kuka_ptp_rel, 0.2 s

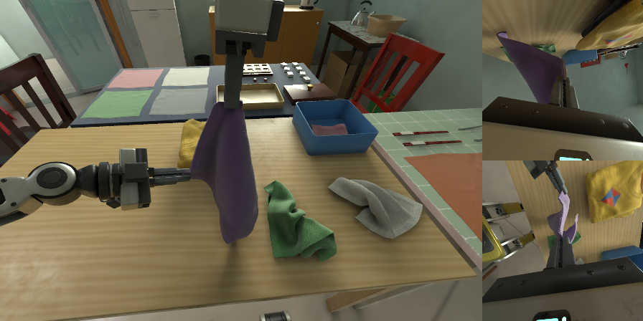R joints 114 22 -82 97 -65 97 -9, 378 -21 1100, 3 10 -99, 100 -2 3, 4. L joints 55 67 -78 119 128 -20 -90, 408 90 904, 30 -89 -35, 90 14 40, 3. Torso joints 359. Base. Head -6 46. Camera 120 -8 1234, 69 -7 -72, -10 -99 0

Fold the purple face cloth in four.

R: PTP_REL {A1 -1.31, A2 1.56, A3 0.53, A4 1.10, A5 -0.38, A6 -2.12, A7 -0.07}
R: GRIP(0.0)
L: PTP_REL {A1 7.73, A2 2.35, A3 -4.36, A4 1.38, A5 -7.35, A6 -3.46, A7 11.10}
L: GRIP(0.0)
